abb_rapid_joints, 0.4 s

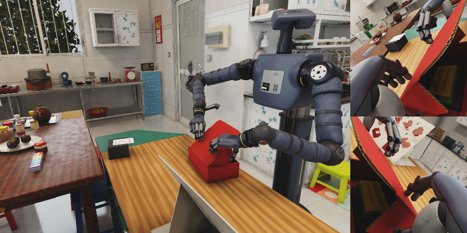R joints 61 61 -91 117 43 -15 38, 475 -104 860, 13 39 -91, 68 63 37, 57, tips 15 11 124, 24 83 126, 6 83 125, -10 40 66, -21 39 59. L joints 19 24 -14 102 73 -74 -36, 503 101 868, 1 -40 -92, -47 81 -35, 61, tips 15 -9 124, 21 -85 125, 4 -85 125, -13 -85 122, -27 -89 109. Torso joints 679. Base. Camera 1054 769 1299, -42 -86 -29, -89 45 -3
T_ROB_R: MoveAbsJ [61.2,60.6,-91.1,116.9,42.6,-15.2,37.5], vmax, fine, tool0;
T_ROB_R: g_MoveTo 56.8;
T_ROB_R: Set_thumb [15.5,11.0,124.1];
T_ROB_R: Set_index [24.0,82.9,125.6];
T_ROB_R: Set_middle [6.3,82.8,125.4];
T_ROB_R: Set_ring [-9.8,39.9,65.8];
T_ROB_R: Set_little [-21.0,38.8,59.3];
T_ROB_L: MoveAbsJ [19.0,23.9,-13.6,102.2,73.5,-74.0,-36.2], vmax, fine, tool0;
T_ROB_L: g_MoveTo 61.1;
T_ROB_L: Set_thumb [15.0,-8.8,124.1];
T_ROB_L: Set_index [20.7,-84.9,125.3];
T_ROB_L: Set_middle [4.0,-84.8,125.1];
T_ROB_L: Set_ring [-12.8,-85.4,121.9];
T_ROB_L: Set_little [-27.4,-88.5,109.4];
Set_torso [679.2];
Set_base [0.0,0.0,0.0];

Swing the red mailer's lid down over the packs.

T_ROB_R: MoveAbsJ [61.1,60.6,-91.0,117.0,42.5,-15.3,37.6], vmax, fine, tool0;
T_ROB_R: g_MoveTo 56.7;
T_ROB_R: Set_thumb [15.4,10.4,124.4];
T_ROB_R: Set_index [23.0,82.9,124.6];
T_ROB_R: Set_middle [6.3,83.0,125.4];
T_ROB_R: Set_ring [-10.7,40.0,66.2];
T_ROB_R: Set_little [-20.8,38.8,58.4];
T_ROB_L: MoveAbsJ [16.0,27.5,-11.2,111.9,67.2,-73.6,-26.1], vmax, fine, tool0;
T_ROB_L: g_MoveTo 73.6;
T_ROB_L: Set_thumb [14.9,-2.4,124.1];
T_ROB_L: Set_index [20.7,-91.7,125.3];
T_ROB_L: Set_middle [4.0,-91.4,125.1];
T_ROB_L: Set_ring [-12.8,-91.8,121.9];
T_ROB_L: Set_little [-27.4,-93.1,107.2];
